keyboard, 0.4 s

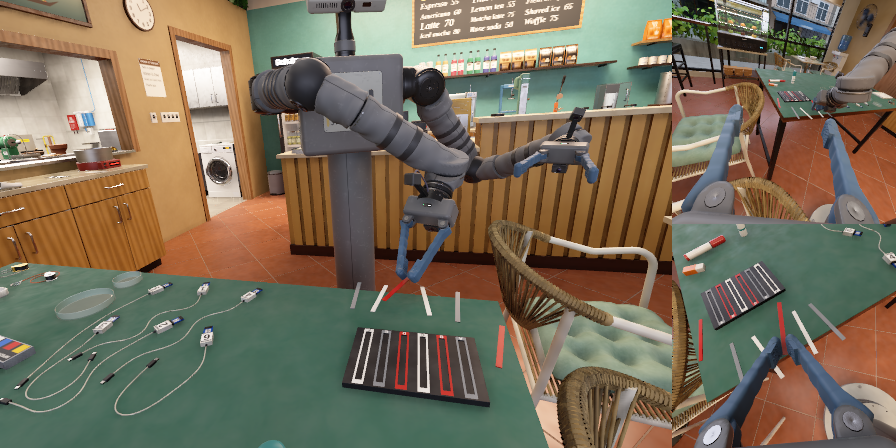R 120 294 567, -44 70 -56, -78 0 62, 7. L 473 147 722, -62 18 -76, -78 -3 63, 124. Camera 340, -2 31 95, 100 7 0

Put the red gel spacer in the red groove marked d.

R> a17 r4 s72 i1 q10 l3 x1
